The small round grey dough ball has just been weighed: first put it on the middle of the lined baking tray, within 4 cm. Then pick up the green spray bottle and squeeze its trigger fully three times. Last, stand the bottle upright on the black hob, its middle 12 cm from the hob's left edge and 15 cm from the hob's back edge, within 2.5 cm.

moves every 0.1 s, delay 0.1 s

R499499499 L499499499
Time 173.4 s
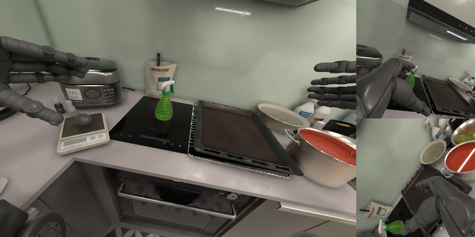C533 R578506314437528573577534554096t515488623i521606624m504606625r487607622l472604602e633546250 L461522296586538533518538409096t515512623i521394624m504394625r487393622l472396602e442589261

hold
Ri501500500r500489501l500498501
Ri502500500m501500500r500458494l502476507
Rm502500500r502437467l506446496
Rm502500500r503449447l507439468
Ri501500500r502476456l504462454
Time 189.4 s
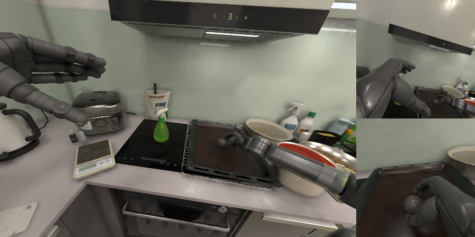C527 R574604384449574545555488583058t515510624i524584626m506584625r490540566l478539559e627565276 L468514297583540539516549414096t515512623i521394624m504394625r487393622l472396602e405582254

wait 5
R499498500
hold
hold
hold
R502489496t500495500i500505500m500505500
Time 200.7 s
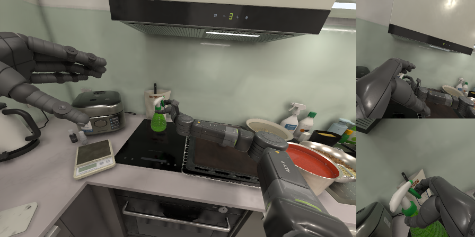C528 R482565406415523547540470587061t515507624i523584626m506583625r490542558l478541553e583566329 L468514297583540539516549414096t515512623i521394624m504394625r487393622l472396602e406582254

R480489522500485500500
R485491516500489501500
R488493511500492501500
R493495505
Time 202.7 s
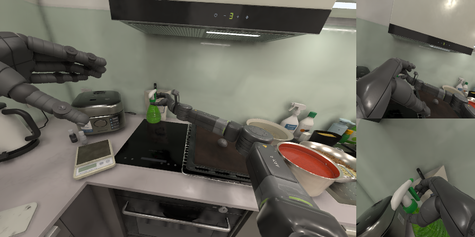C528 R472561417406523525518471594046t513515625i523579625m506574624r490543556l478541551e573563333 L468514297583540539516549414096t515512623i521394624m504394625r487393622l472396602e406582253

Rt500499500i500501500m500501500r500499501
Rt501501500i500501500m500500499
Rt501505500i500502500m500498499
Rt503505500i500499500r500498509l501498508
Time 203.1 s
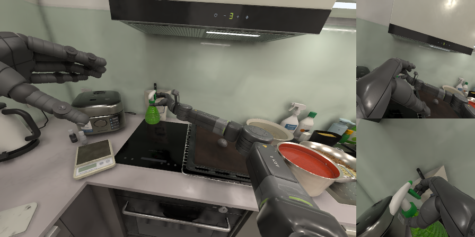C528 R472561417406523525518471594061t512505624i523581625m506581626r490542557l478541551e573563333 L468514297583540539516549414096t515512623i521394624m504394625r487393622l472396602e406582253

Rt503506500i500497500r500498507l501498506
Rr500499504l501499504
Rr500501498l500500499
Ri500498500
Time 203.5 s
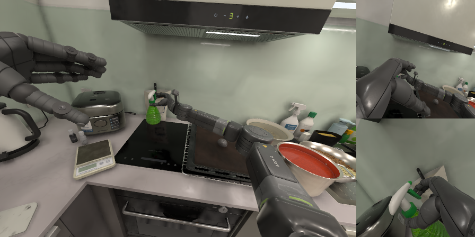C528 R472561417406523525518471594061t512505624i523581625m506581625r490540564l479539557e573563333 L468514297583540539516549414096t515512623i521394624m504394625r487393622l472396602e406582253

hold
hold
hold
hold
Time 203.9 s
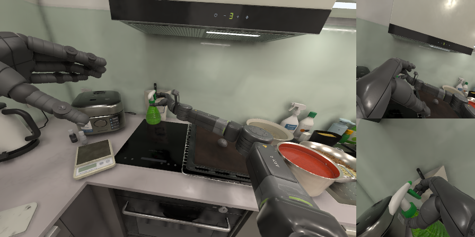C528 R472561417406523525518471594061t513505624i523581625m506581625r490541561l478539556e573563333 L468514297583540539516549414096t515512623i521394624m504394625r487393622l472396602e406582253

hold
R500497498
hold
hold
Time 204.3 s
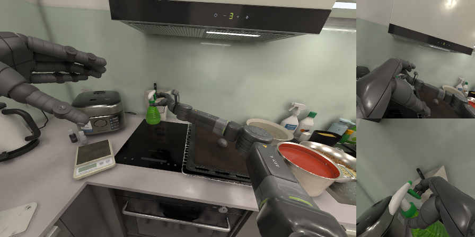C528 R472561417406523525518471594061t513505624i523581625m506581625r490541561l478539556e573563333 L468514297583540539516549414096t515512623i521394624m504394625r487393622l472396602e406582253

hold
Rt502508501l501501499
Rt502517500i500493500m500491499
Rt503529497i499488498m500486497r500500498
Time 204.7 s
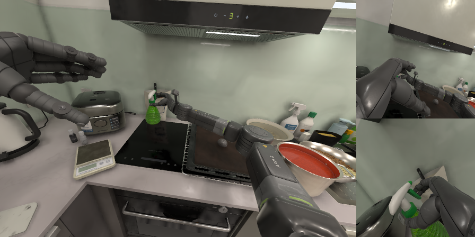C528 R472560417406523525518471594061t513505624i523581625m506581625r490541561l478540556e573563333 L468514297583540539516549414096t515512623i521394624m504394625r487393622l472396602e406582253

Rt504537493i499484497m500482495r500500497l500501498
Rt504535494i499484497
Rt505534493i499480497m499484496r500501497l500501498
Rt506531493i498480496l500501498
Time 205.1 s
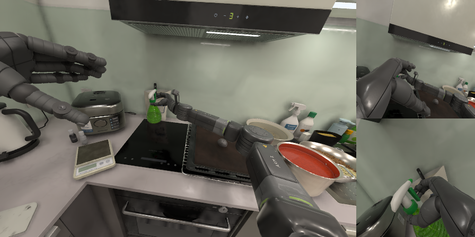C528 R472560417406523525518471594046t511514624i523578625m507573624r490541559l479541553e573563333 L468514297583540539516549414096t515512623i521394624m504394625r487393622l472396602e406582253

Rm499487497
Rr499501498
hold
hold
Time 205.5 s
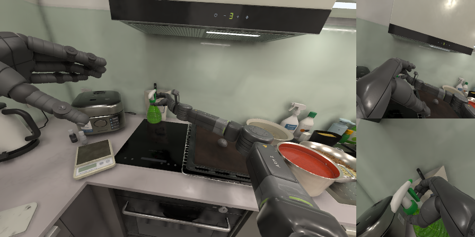C528 R472560417406523525518471594045t510513624i523576625m506572625r490542557l478542551e573563333 L468514297583540539516549414096t515512623i521394624m504394625r487393622l472396602e406582253

Rt505525495i499486497m500491497
Rt502509499i500495499m500497499
Rt500499500i500501500m500501500r501500500
Rm500501500
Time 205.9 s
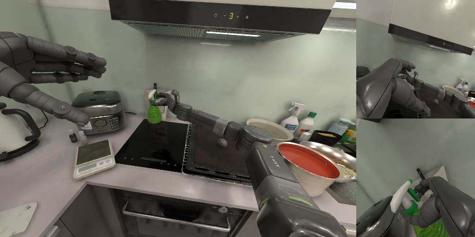C528 R472561417406523525518471594047t510512624i523576625m506572625r490543556l478542551e573563333 L468514297583540539516549414096t515512623i521394624m504394625r487393622l472396602e406582253

Rt501503500i500502500m500498499
Rt506505501i501500500m500498499r500497510l501497508
Rt506509501i500498500m500496499r499498508l501497507
Ri500497500r499499505l500499504
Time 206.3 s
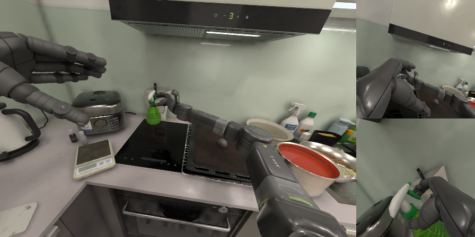C528 R472560417406523525518471594061t509503624i523579625m506579626r491542558l479541553e573563333 L468514297583540539516549414096t515512623i521394624m504394625r487393622l472396602e406582253

Rt502509500r500501499l500501499
Rt501508500r500501498
hold
hold
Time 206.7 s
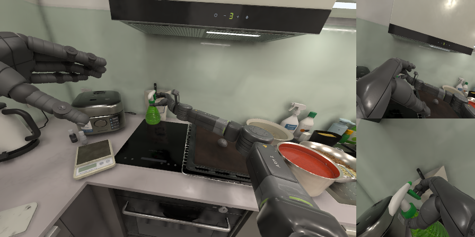C528 R472560417406523525518471594060t512504624i523579625m506579626r490541562l479540556e573563333 L468514297583540539516549414096t515512623i521394624m504394625r487393622l472396602e406582253

hold
Rt501513500i500496500m500494499r500500499l500500499
Rt502524499i500490499m500489498
Rt503536495i499485497m500483495r500501497l500500498
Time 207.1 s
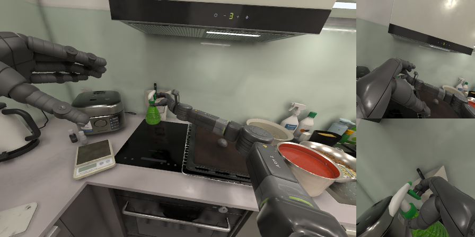C528 R472561417406523525518471594060t511504624i524579625m506579626r490541562l479540556e573563333 L468514297583540539516549414096t515512623i521394624m504394625r487393622l472396602e406582253

Rt504537494i499483497m500482495l500501498
Rt505535493i498481496m500483495r500501497l501501498
Ri498480496r500501497l501501498
Rt508531494l500501498
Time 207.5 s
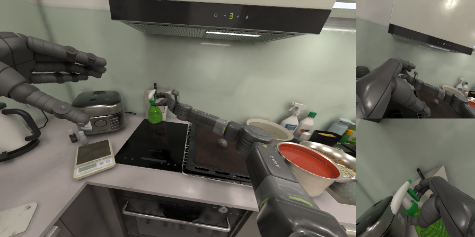C528 R472561417406523525518471594045t508513624i524576625m507572624r490542559l478541554e573563333 L468514297583540539516549414096t515512623i521394624m504394625r487393622l472396602e406582253

hold
hold
hold
Rt506525496i499487497m499491497
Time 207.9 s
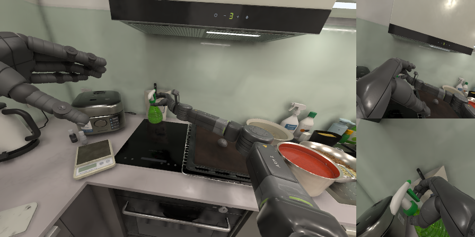C528 R472561417406523525518471594045t508512624i524574625m507571624r490543557l478542552e573563333 L468514297583540539516549414096t515512623i521394624m504394625r487393622l472396602e406582253

Rt502509499i500495499m500497499
Rt500499500i500501500m500501500
Ri500501500m500501500
Rt501503500i500502500m500498499
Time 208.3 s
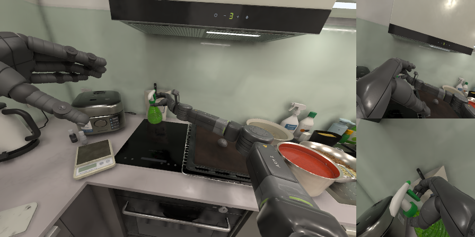C528 R472561417406523525518471594054t507506624i524576625m507575625r490543556l478542552e573563333 L468514297583540539516549414096t515512623i521394624m504394625r487393622l472396602e406582253

Rt508505501i499500500m499498499r500497510l501497508
Rt509510501i499497500m499496499r500498508l501497507
Rt507509501r500499504l501499503
Rt502510501r500501498l500501498
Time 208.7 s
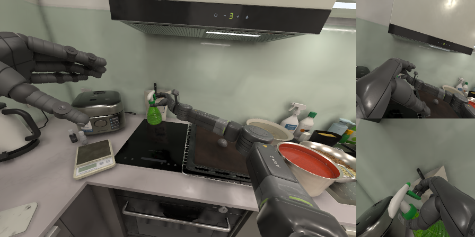C528 R472560417406523525518471594061t511502624i524578625m506578625r490540563l479539557e573563333 L468514297583540539516549414096t515512623i521394624m504394625r487393622l472396602e406582253

Rt500510500m501496499
Rr500500497l500500498
hold
hold
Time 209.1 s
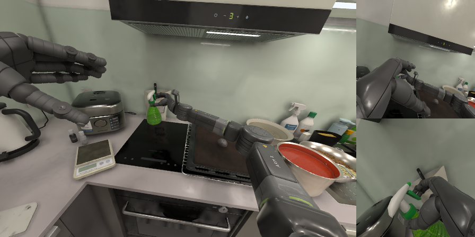C528 R472561417406523525518471594060t510503624i524578625m506578625r490541561l479540555e573563333 L468514297583540539516549414096t515512623i521394624m504394625r487393622l472396602e406582253

hold
hold
hold
hold
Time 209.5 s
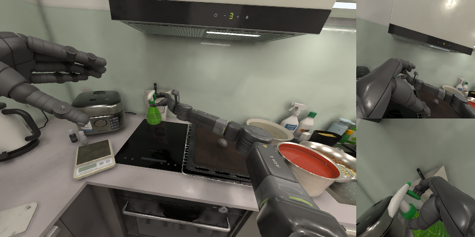C528 R472560417406523525518471594060t510503624i524578625m507578625r490541560l479540555e573563333 L468514297583540539516549414096t515512623i521394624m504394625r487393622l472396602e406582253

hold
hold
hold
hold
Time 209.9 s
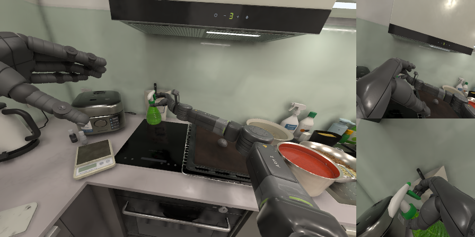C528 R472560417406523525518471594060t510503624i524578625m507578625r490541560l479540555e573563333 L468514297583540539516549414096t515512623i521394624m504394625r487393622l472396602e406582253

hold
hold
R500506499499496501500
R499514501497493502500
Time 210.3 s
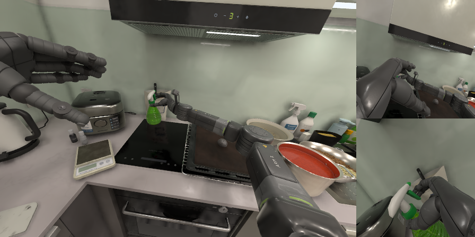C528 R472560417406523525518471594060t510503624i524578625m507578625r490541560l479540555e573563333 L468514297583540539516549414096t515512623i521394624m504394625r487393622l472396602e406582253

R499524503496489503500
R498526503496488503500
R499529502496490503500
R499525501497493503500
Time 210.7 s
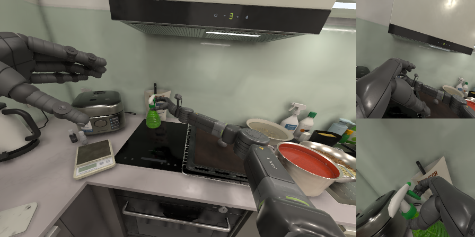C528 R472569418403521513507475597060t510503624i524578625m507578625r490541560l479540555e572567333 L468514297583540539516549414096t515512623i521394624m504394625r487393622l472396602e406582253

R500521500499496501500
R500516499
R499508498500500500500
hold
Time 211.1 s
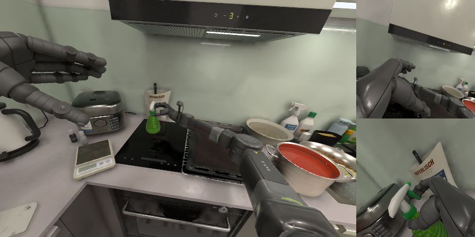C528 R471578418402519505501478597060t510503624i524578625m507579625r490541560l479540555e569573333 L468514297583540539516549414096t515512623i521394624m504394625r487393622l472396602e406581253

hold
R499500498
hold
Rt501507501i500496500r500501499l500501499
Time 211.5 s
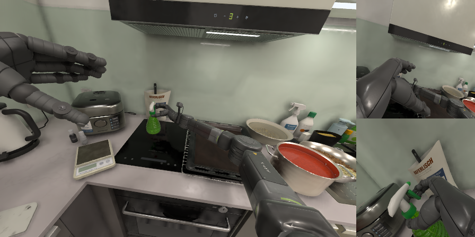C528 R471579418402518506502478597059t511504624i524578626m507579625r490541560l479540555e569574333 L468514297583540539516549414096t515512623i521394624m504394625r487393622l472396602e406582254

Rt500503501i500498500m500498500
Rt499500500i499500500m499500500r500499500l500500501
Rt500499500i499501500m500501500r500499501l500499501
Rt500498500i500501500m500501500
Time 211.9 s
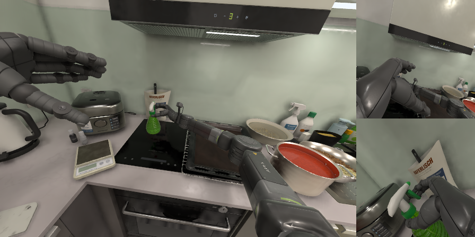C528 R471579418402518506502478597061t511503624i524579626m507580626r490541559l478541554e569574333 L468514297583540539516549414096t515512623i521394624m504394625r487393622l472396602e406582254

Rt500498500i500502500m500502500
Rt500497500i500503500m500503500
Rt502494500i500513500m500512500r500500502l501500502
Rt503497500i500514499m499513499
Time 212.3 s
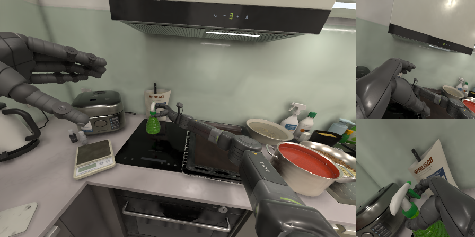C528 R471579418402519506501478598066t511501624i524582626m507583626r490540560l478540555e569574333 L468514297583540539516549414096t515512623i521394624m504394625r487393622l472396602e406582253

Rt503500500i500508499m499508499r500499503l500500503
Ri500503499m500503499r500500502l500500502
R505498499t502499500i500502500m500502500r500500502l500500502
R513498498r500500502
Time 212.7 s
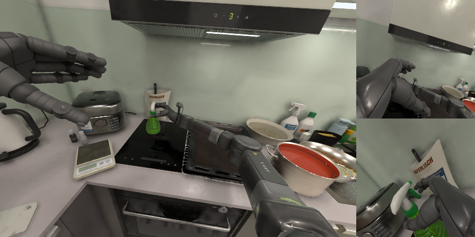C528 R471579418402519506501478598080t514499624i524594625m506594625r491540563l478540558e569574333 L468514297583540539516549414096t515512623i521394624m504394625r487393622l472396602e406582254

R524496497
R533493496r500500502l500499501
R538490497
R538488497
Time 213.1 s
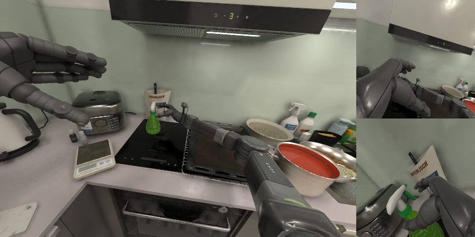C528 R479578418402519506502478598084t515497624i524596625m506596625r491540565l478539559e576573331 L468514297583540539516549414096t515512623i521394624m504394625r487393622l472396602e406582254

R532488497
R525491497
R515493497
hold
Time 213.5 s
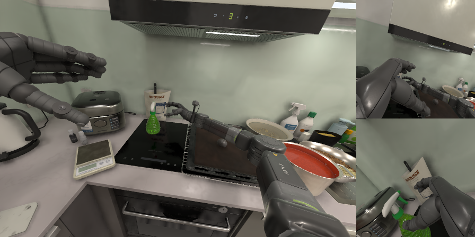C528 R492575417402519506502478598084t515497624i524596625m506596625r491540566l478539560e584569328 L468514297583540539516549414096t515512623i521394624m504394625r487393622l472396602e406582254

hold
hold
hold
hold
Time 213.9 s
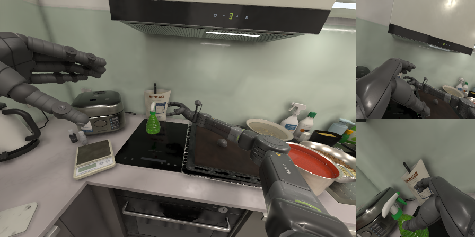C528 R494574417402519506502478598084t515497624i524596625m506596625r491540566l478539560e586568327 L468514297583540539516549414096t515512623i521394624m504394625r487393622l472396602e406582253

hold
hold
hold
hold
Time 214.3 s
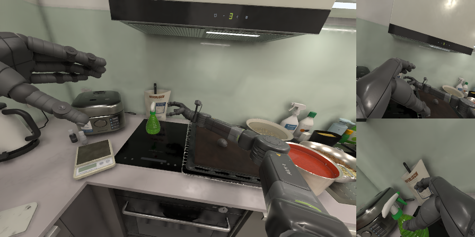C528 R494574417402519506502478598084t515497624i524596625m506596625r491540566l478539560e586568327 L468514297583540539516549414096t515512623i521394624m504394625r487393622l472396602e406582253

hold
hold
hold
hold
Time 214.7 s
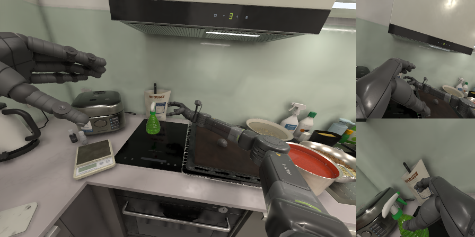C528 R494574417402519506502478598084t515497624i524596625m506596625r491540566l478539560e586568327 L468514297583540539516549414096t515512623i521394624m504394625r487393622l472396602e406582253

done
